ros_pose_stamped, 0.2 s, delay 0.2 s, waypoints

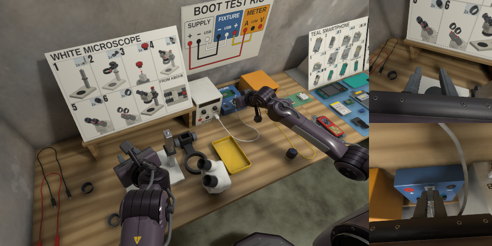R 715 -93 70, 69 1 -72, -2 100 -1, 11. L 520 441 226, 84 22 -50, 26 -97 0, 34. Base. Camera 151 399 762, 60 -23 -77, -38 -92 -1
right_pose: {position: {x: 0.7151, y: -0.0934, z: 0.0699}, orientation: {x: -0.010, y: 0.928, z: 0.000, w: 0.372}}
right_gripper: {position: 0.0108}
left_pose: {position: {x: 0.5205, y: 0.4412, z: 0.2261}, orientation: {x: -0.858, y: -0.112, z: -0.497, w: 0.065}}
left_gripper: {position: 0.0343}
base: {forward: 0.0000, left: 0.0000, turn_left: 0.000}

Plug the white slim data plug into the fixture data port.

right_pose: {position: {x: 0.7150, y: -0.0943, z: 0.0587}, orientation: {x: -0.008, y: 0.928, z: 0.004, w: 0.372}}
right_gripper: {position: 0.0000}
left_pose: {position: {x: 0.5208, y: 0.4407, z: 0.2261}, orientation: {x: -0.858, y: -0.112, z: -0.497, w: 0.065}}
base: {forward: 0.0001, left: -0.0001, turn_left: 0.000}
